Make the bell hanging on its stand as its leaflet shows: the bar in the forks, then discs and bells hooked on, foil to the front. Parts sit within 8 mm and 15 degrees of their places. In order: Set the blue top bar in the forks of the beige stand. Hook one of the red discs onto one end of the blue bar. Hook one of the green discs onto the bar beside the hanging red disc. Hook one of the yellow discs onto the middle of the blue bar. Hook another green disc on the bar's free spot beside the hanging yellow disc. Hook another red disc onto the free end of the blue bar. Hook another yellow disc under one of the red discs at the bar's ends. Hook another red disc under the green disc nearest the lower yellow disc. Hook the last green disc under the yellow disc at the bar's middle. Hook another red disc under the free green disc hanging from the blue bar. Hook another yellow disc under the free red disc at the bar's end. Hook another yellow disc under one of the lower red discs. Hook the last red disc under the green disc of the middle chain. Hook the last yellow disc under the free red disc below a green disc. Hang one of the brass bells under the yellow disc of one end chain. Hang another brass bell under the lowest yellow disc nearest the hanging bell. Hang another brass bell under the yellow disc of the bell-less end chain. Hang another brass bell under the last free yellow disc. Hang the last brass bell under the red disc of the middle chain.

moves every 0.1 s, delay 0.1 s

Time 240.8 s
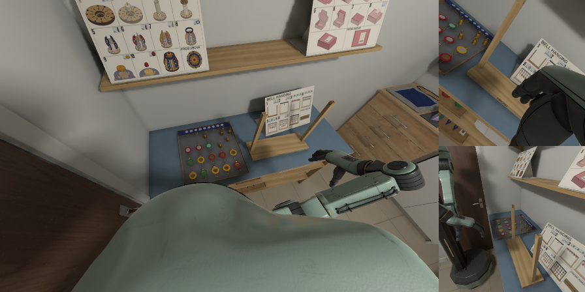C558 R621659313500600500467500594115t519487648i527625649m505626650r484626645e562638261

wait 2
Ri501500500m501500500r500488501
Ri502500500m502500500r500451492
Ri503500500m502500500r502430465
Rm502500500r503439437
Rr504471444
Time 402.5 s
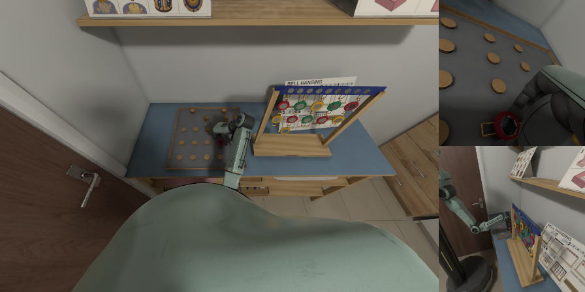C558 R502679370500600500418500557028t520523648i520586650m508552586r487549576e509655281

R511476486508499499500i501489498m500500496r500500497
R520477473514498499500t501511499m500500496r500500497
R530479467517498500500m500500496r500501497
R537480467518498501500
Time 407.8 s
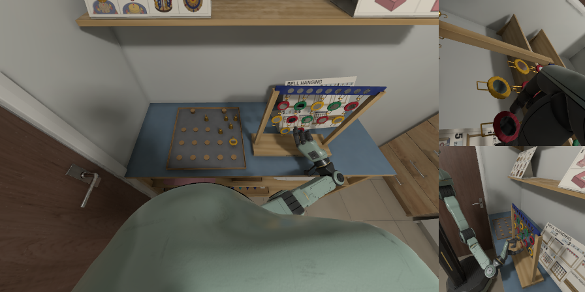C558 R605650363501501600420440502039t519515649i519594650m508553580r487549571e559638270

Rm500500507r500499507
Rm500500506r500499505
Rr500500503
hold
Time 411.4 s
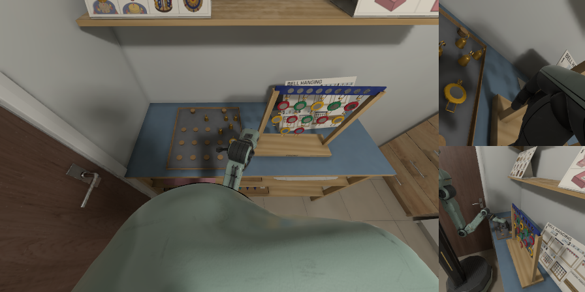C558 R536660350525596510537480591045t519512649i519600650m508552590r487548579e500664250

R483509524493516503500
R483509525494516503500
R483510525494517502500
R484510524494517502500
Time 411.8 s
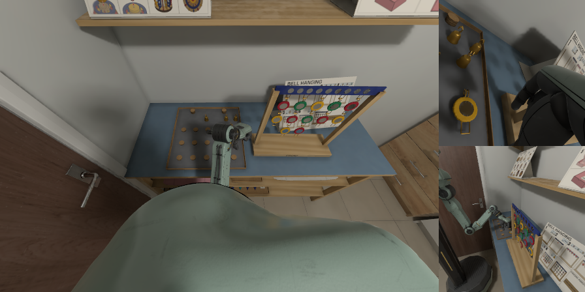C558 R529665360522597494560491579045t519512649i519600650m508552590r487548579e498661267

R485509523494516502500
R488507520495514502500
R492507516497512502500
R495507511498509502500
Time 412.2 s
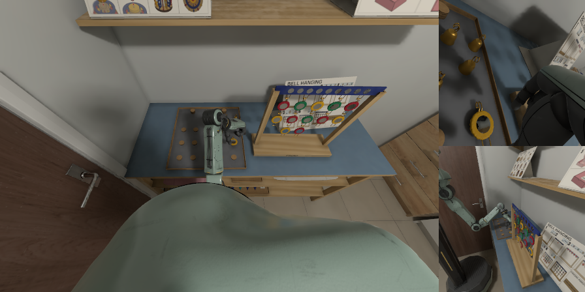C558 R523668369516597483577498564045t519512649i519600650m508552590r487548579e496655281

R497506507499506501500
R498504503
hold
R500500500500500500500
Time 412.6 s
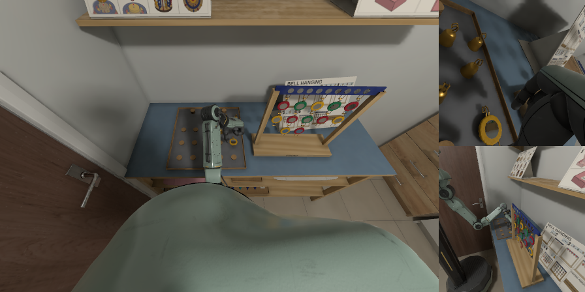C558 R522670370515597481580500560045t519512649i519600650m508552590r487548579e495654284

hold
R500501500t500501500i500499500
R500510500500500501500t500505500i500495500
R500519500
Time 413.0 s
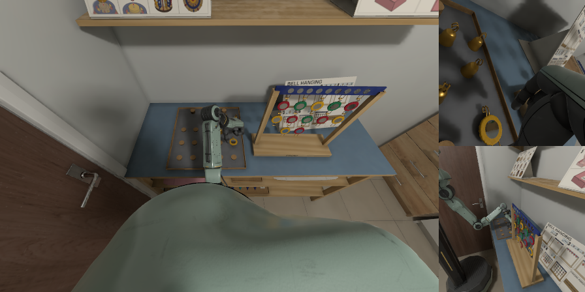C558 R522673371514597481580501560042t520514649i519597650m508552590r487548579e495654284

R500522500i500495500
R500520500t500504500i500495500
R500514500t500504500i500495500
R500508500t500504500i500495500
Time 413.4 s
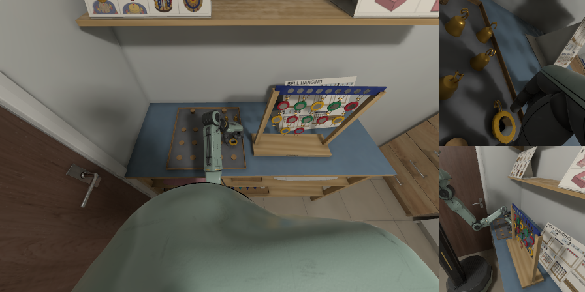C558 R522680371514597480580501560035t519518649i519592650m508552590r487548579e495656281

Rt500504500i500495500
R500501500t500504500i500495500
Rt500504500i500494500
Rt500500499i500498500
Rt501504499i501495499m500500499
